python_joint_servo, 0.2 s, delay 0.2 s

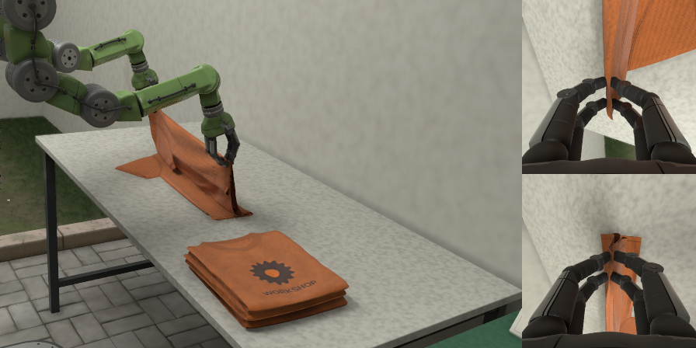R joints -2 3 49 55 146 105 -32, 631 -182 190, 33 0 -94, -94 0 -33, 0, tips 18 -4 147, 18 13 147, -18 8 148, -18 -8 148. L joints 24 16 47 38 38 -98 6, 644 410 196, 35 0 -94, -94 0 -35, 0, tips 19 7 147, 18 -9 147, -18 -8 147, -18 9 147. Torso joints 834. Base. Camera -218 -1695 775, 51 79 -34, 85 -51 8
right.servo_j([-0.032, 0.047, 0.851, 0.964, 2.548, 1.841, -0.552])
right.gripper.move(0.000)
right.move_thumb(0.018, -0.004, 0.147)
right.move_index(0.018, 0.013, 0.147)
right.move_middle(-0.018, 0.008, 0.148)
right.move_ring(-0.018, -0.008, 0.148)
left.servo_j([0.419, 0.277, 0.820, 0.656, 0.665, -1.713, 0.105])
left.gripper.move(0.000)
left.move_thumb(0.019, 0.007, 0.147)
left.move_index(0.018, -0.009, 0.147)
left.move_middle(-0.018, -0.008, 0.147)
left.move_ring(-0.018, 0.009, 0.147)
torso.move(0.834)
base.move(0.000, 0.000, 0.000)

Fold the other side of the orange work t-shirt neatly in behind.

right.servo_j([-0.034, -0.076, 0.855, 1.038, 2.557, 1.826, -0.543])
right.move_thumb(0.018, 0.024, 0.130)
right.move_index(0.018, -0.026, 0.123)
right.move_middle(-0.018, -0.032, 0.120)
right.move_ring(-0.018, 0.030, 0.122)
left.servo_j([0.443, 0.145, 0.857, 0.716, 0.657, -1.721, 0.083])
left.move_thumb(0.018, -0.020, 0.131)
left.move_index(0.018, 0.029, 0.122)
left.move_middle(-0.018, 0.028, 0.122)
left.move_ring(-0.018, -0.028, 0.122)
